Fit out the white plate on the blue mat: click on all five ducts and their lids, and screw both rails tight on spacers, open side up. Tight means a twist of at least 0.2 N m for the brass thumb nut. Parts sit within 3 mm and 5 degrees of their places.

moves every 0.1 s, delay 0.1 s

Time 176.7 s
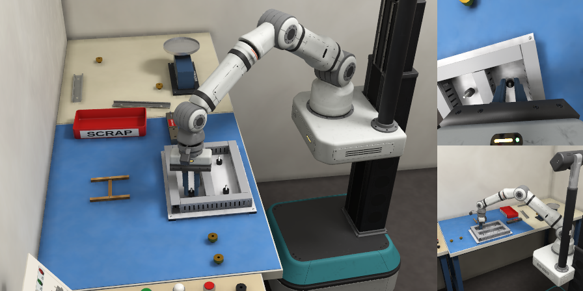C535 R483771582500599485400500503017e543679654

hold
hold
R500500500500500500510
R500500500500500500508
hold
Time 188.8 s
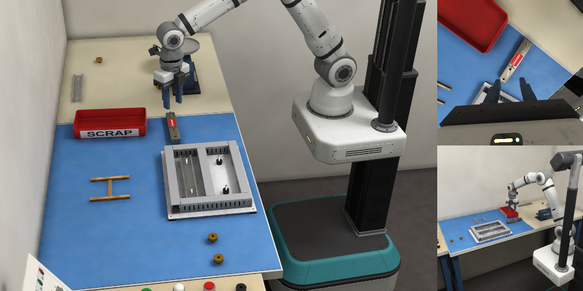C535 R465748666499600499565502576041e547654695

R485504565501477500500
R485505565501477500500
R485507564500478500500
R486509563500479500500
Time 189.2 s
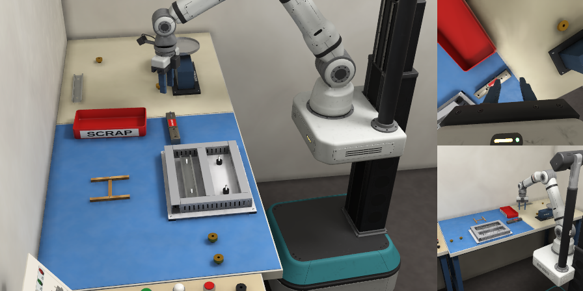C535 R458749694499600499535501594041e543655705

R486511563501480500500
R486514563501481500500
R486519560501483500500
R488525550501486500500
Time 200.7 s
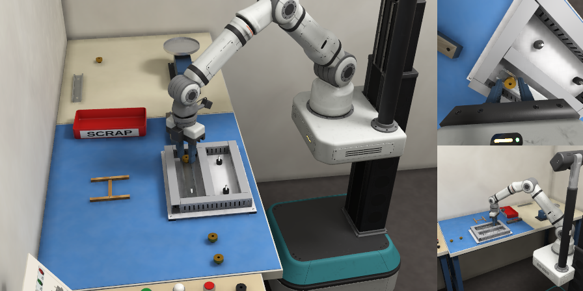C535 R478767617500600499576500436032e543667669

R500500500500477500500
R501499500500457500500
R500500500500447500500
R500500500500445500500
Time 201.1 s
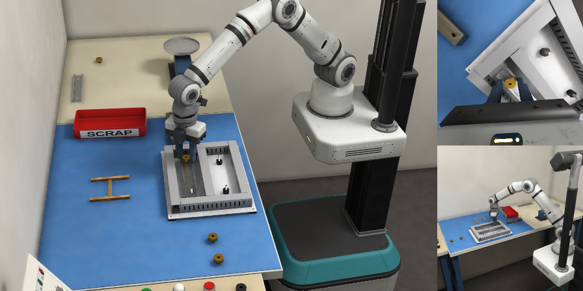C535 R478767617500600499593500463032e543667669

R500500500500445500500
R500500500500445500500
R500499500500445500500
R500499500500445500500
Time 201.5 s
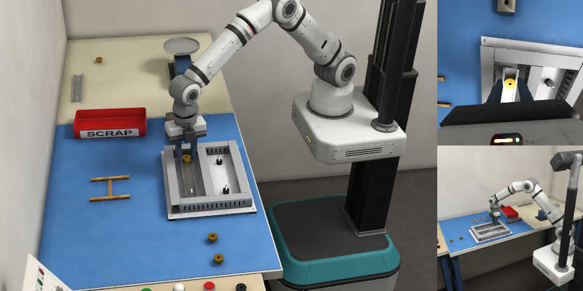C535 R478767617499600499591501542032e543666669

R500500500500445499500
R500500500500446499500
R500500500500446500500
R500499500500445500500
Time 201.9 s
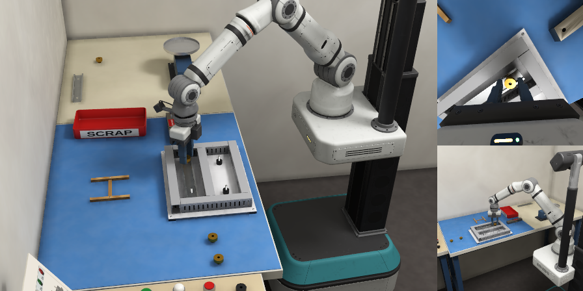C535 R478767617500600499532501595032e543667669

R501499500500445500500
R500500500500445500500
R500500500500445500500
R500500500500445500500
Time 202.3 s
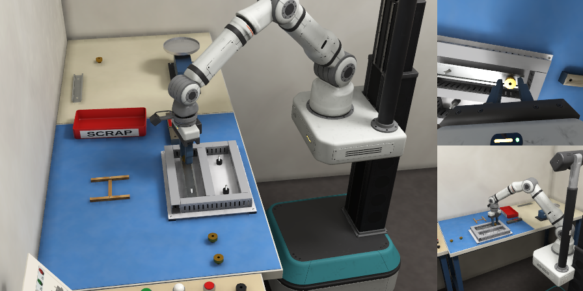C535 R478767617500600499453501588032e543667669

R500500500500445500500
R500500501500445500500
R500500501500445500500
R501500500500445500500
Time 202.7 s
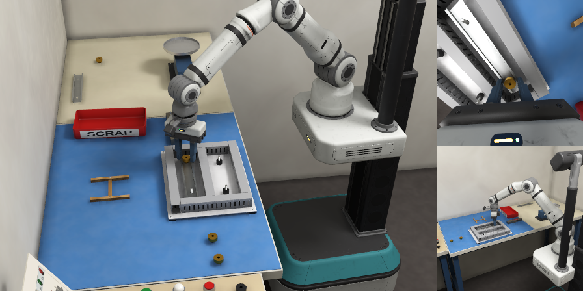C535 R478767617500600499403500526032e543667669

R501499500500445500500
R500499500500445500500
R500500500500445500500
R500500500500445500500
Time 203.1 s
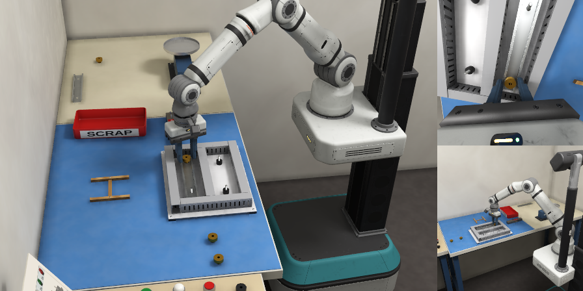C535 R478767617500600499421500439032e543667669

R500500500500445500500
R500499500500447500500
R500500500500456500500
R500500500500468500500
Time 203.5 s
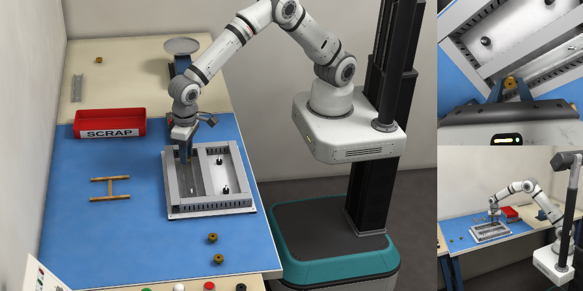C535 R478767617500600500479500402032e543667669

R500500500500483500500
hold
hold
R501499500500500500468
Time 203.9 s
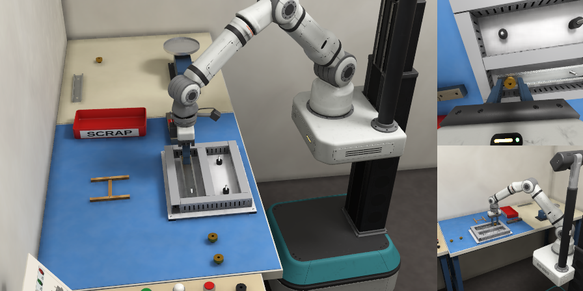C535 R478767617500600500509500400032e543667669

hold
R500500500
hold
hold
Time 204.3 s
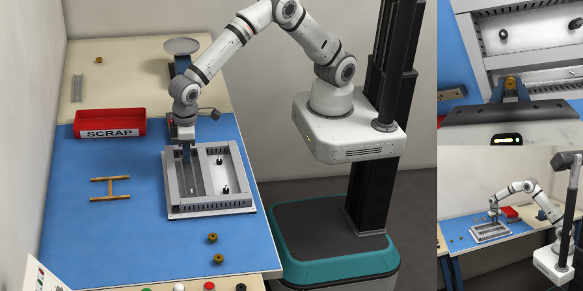C535 R478767617500600500509500400024e543667669

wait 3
R500500500499523501500
R500500500499545501500
R500500500500554500500
R500500500500555500500
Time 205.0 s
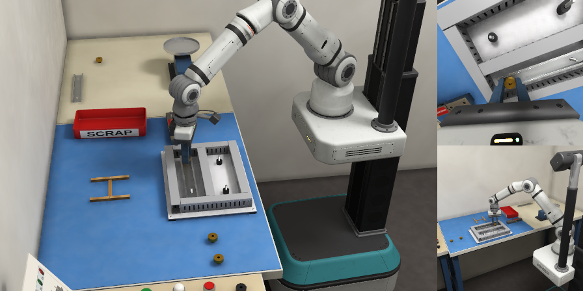C535 R478767617499600499477499403024e544666669

R500500500500555500500
R500500500500555500500
R500500500500555500500
R500500500500555500500
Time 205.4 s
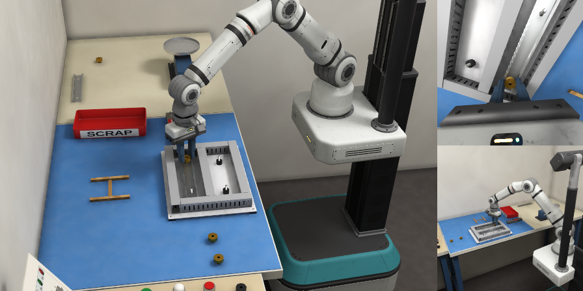C535 R478767617500600500413500450024e543667669

R500500500500555501500
R500500500500555501500
R500500500500555500500
R500500500500555500500
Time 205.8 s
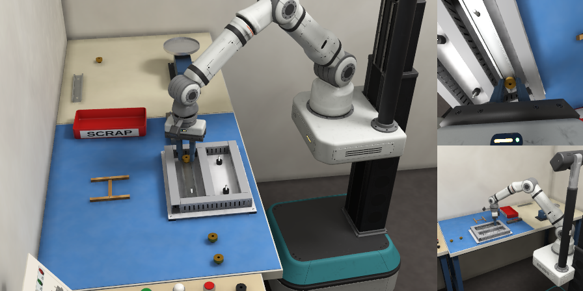C535 R478767617500600500404500529024e543667669

R500500500500555501500
R501500500500555501500
R501500500500555500500
R501500500500555500500
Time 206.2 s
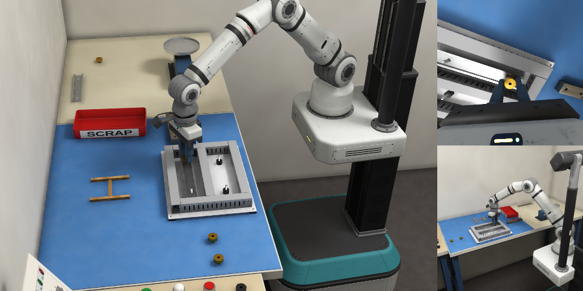C535 R478767617500600499455501589024e543666669

R501500500500555500500
R501500500500555500500
R501500500500555500500
R501500500500555500500
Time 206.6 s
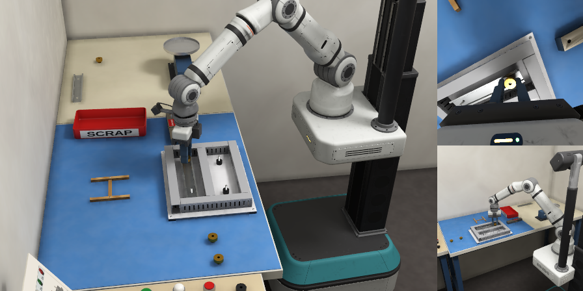C535 R478767617499600499534501594024e543666669

R501500500500555500500
R501500500500555500500
R501500499500555500500
R500500499500555500500
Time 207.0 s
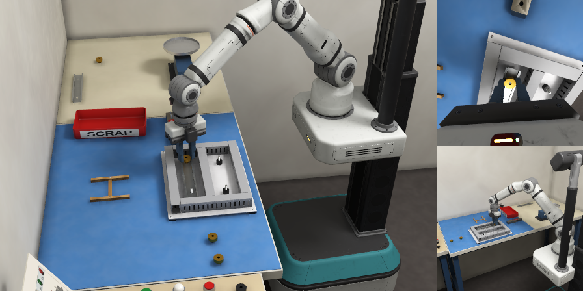C535 R478767617500600499592501540024e543666669

R500500499500555500500
R500500499500553500500
R500500499500544500500
R500500499500532500510
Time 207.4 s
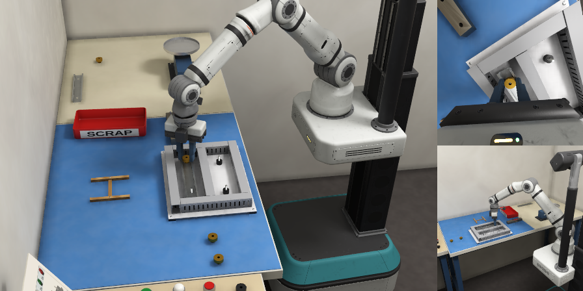C535 R478767617500600500592500462024e543667669

R500500499500518500508
hold
hold
R500500501500496501500
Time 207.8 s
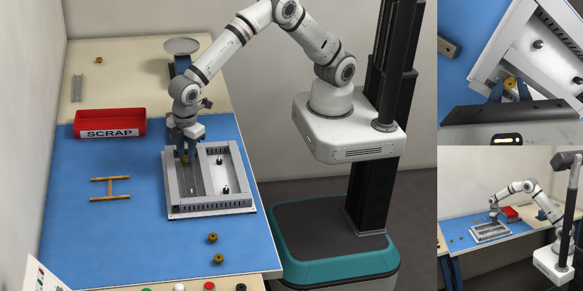C535 R478767617500600500576500435032e543667669

R500500501500477500500
R500499500500457500500
R500500500500447500500
R500500500500445500500
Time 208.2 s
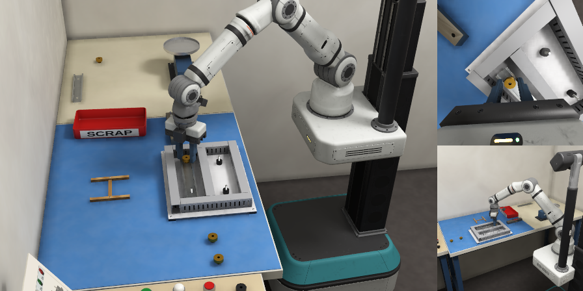C535 R478767617500600500593500463032e543667669

R500500500500445500500
R500500500500445500500
R500499500500445499500
R500499500500445499500
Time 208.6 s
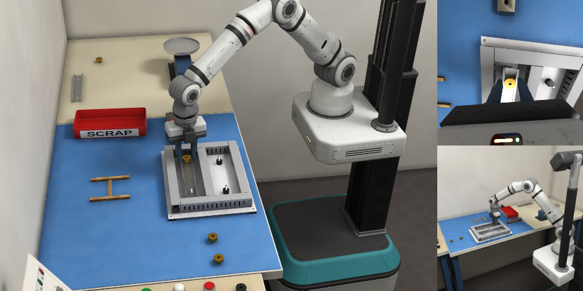C535 R478767617499600499591501542032e543666669

R500500500500445500500
R501500500500445500500
R501499500500445500500
R500500500500445500500
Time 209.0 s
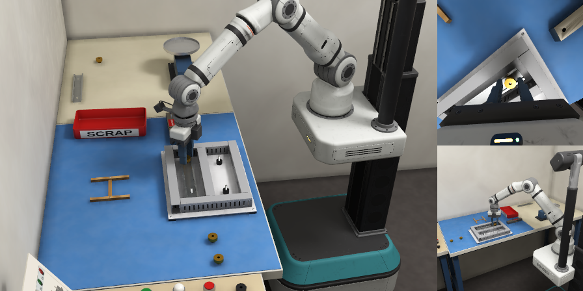C535 R478767617500600499531501595032e543667669

R500500500500445500500
R500500500500445500500
R500500500500445500500
R500500501500446500500
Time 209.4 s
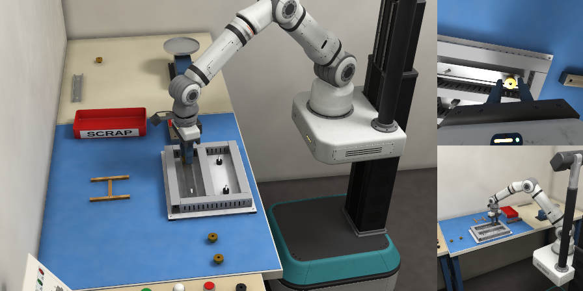C535 R478767617500600499452501588032e543666669

R500499501501446500500
R500499500501445500500
R500500499500445500500
R500500500500445500500
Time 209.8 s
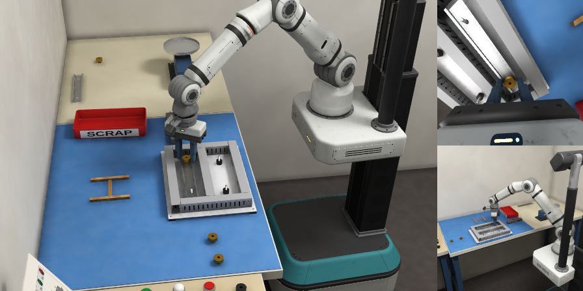C535 R478767617500600500401500516032e543667669

R500500501500445500500
R500499500500445500500
R500500500500445500500
R500500500500445500500
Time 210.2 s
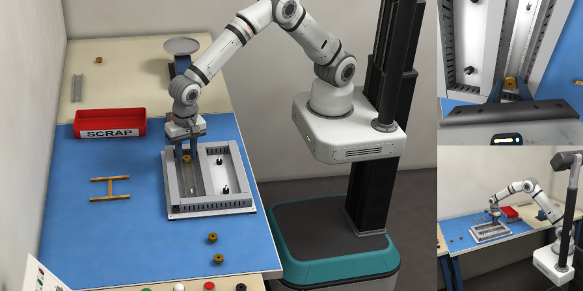C535 R478767617500600499415499448032e543667669

R501500500500445500500
R500499500500447500500
R500499500500456500500
R500500500500468500500
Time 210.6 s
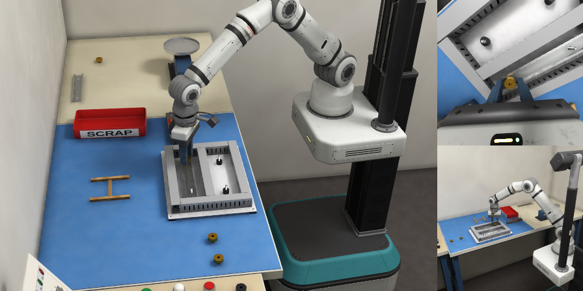C535 R478767617500600499478499402032e543667669

R500500500500483500500
R500500500500494500500
hold
R501500500500500500468
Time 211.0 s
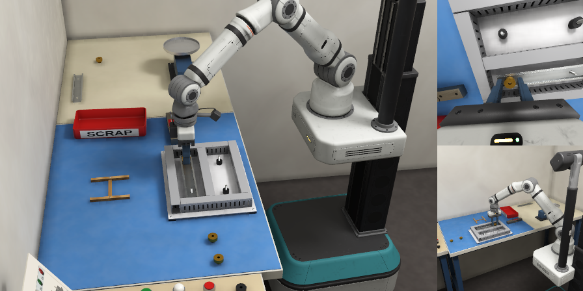C535 R478767617500600499509499400032e543667669

hold
hold
hold
hold
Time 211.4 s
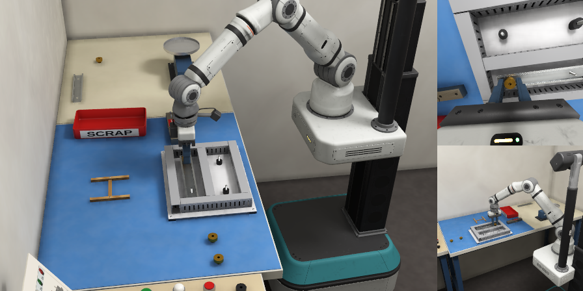C535 R478767617500600499509499400025e543666669

hold
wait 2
R500499500500523500500
R500499500500545500500
R500499500500554500500
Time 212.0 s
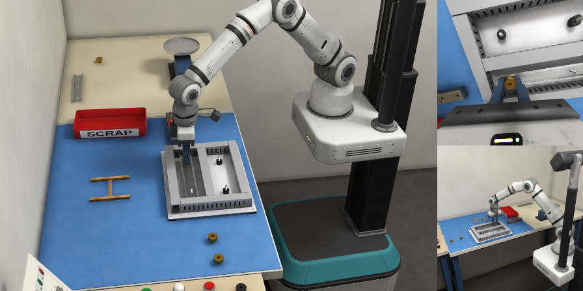C535 R478767617500600499496499400024e543666669

R500499500500555500500
R500499500500555500500
R500499500500555500500
R500499500500555500500
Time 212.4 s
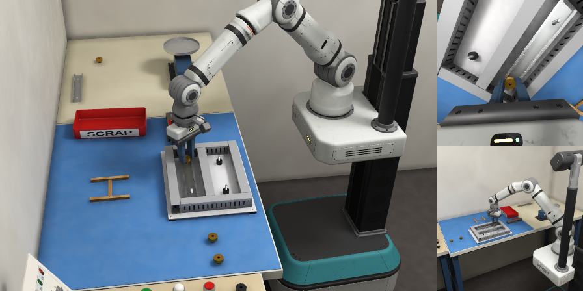C535 R478767617500600499419499441024e543667669

R500499500500555500500
R500499500500555500500
R500499500500555500500
R500499500500555500500
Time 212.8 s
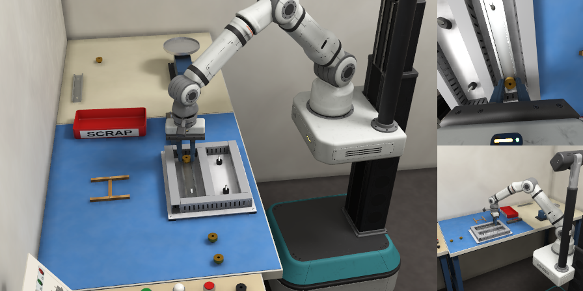C535 R478767617500600499400500509024e543667669

R500499500500555500500
R500499500500555500500
R500499500500555500500
R501499500500555500500
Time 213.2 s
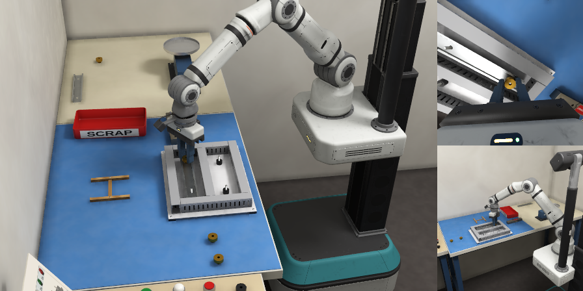C535 R478767617500600499438501578024e543667669

R501499500500555500500
R501499500500555500500
R501499500500555500500
R501499500501555500500
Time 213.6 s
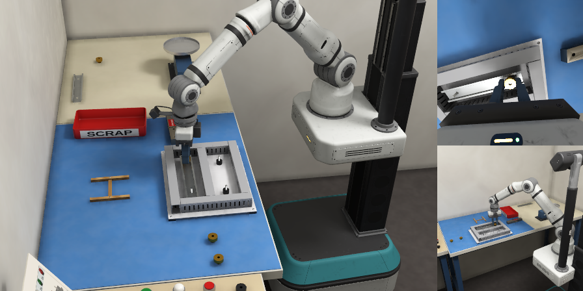C535 R478767617500600499524501597024e543667669

R501499500501555500500
R501500500500555500500
R501500499500555500500
R500499499500555500500
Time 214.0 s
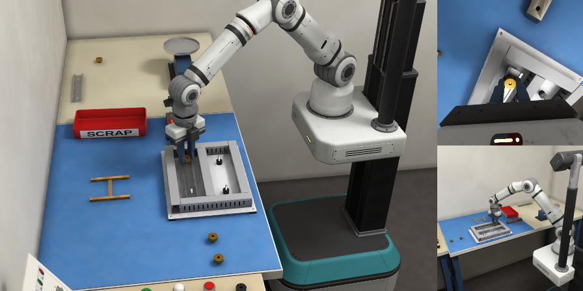C535 R478767617500600499582501558024e543667669

R500499499500555500500
R500499499500555500500
R500499499500553500500
R500499499500544501500
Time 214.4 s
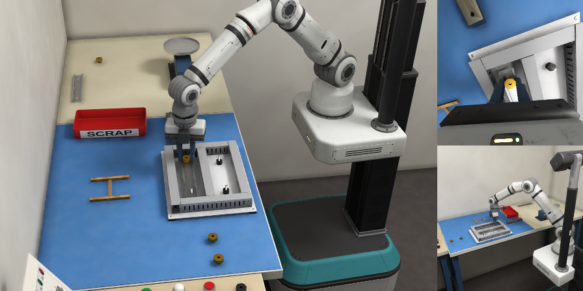C535 R478767617500600500598500480024e543667669

R500499499500532501510
R500499499500518501508
hold
R500500500
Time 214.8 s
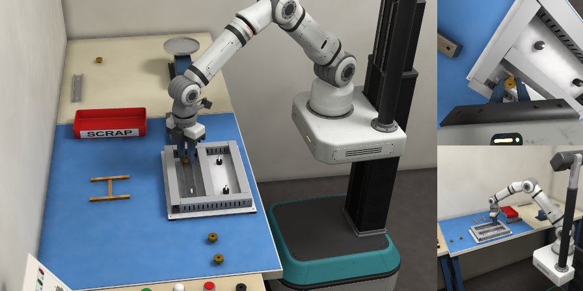C535 R478767617500600500576500435034e543667669

R500500501500496500500
R500500501500477500500
R500500500500457500500
R500500500500447500500
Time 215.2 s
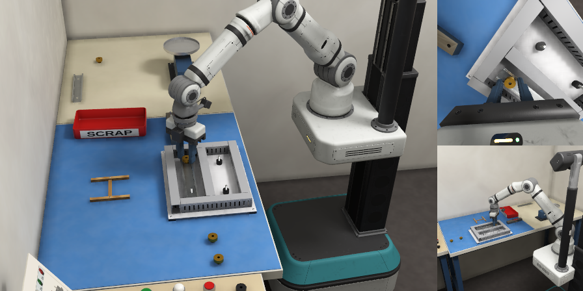C535 R478767617500600500585500447032e543667669

R500500500500445500500
R500500500500445499500
R500499500500445499500
R500500500500445500500
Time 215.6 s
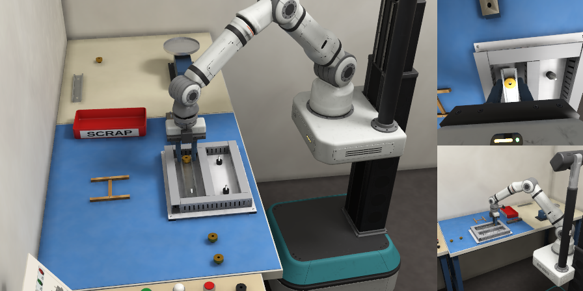C535 R478767617500600499594500533032e543667669

R500499501500445500500
R501499500500445500500
R500500500500445500500
R500500500500445500500
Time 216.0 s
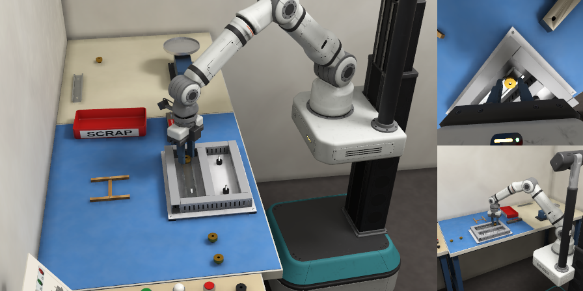C535 R478767617500600499550501587032e543667669

R500500500500446500500
R500500500500446500500
R500500500500445500500
R500500500501445500500
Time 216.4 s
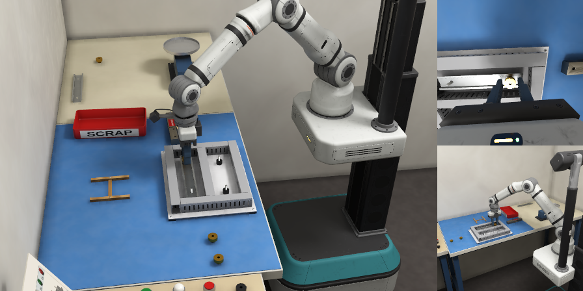C535 R478767617499600499462501593032e543666669

R500500500501445500500
R501499500500445500500
R500499500500445500500
R500499500500445500500
